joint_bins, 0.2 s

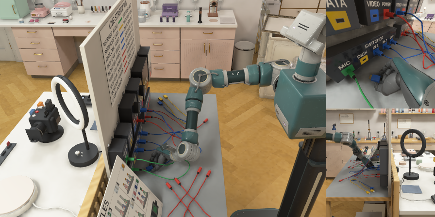R joints 85 8 -121 84 -138 85 0, 630 0 15, 58 17 -80, 28 -96 0, 15, tips 15 26 125, 15 68 125, 5 44 104, -10 40 66, -21 39 60. Torso joints 732. Base. Camera 576 896 972, 0 -81 -58, -100 3 -3

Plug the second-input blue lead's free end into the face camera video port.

129 130 126 129 124 120 123 42 128 128 128 128 128 128 128 128 129 128 128 128 128 128 128 128 128 128 128
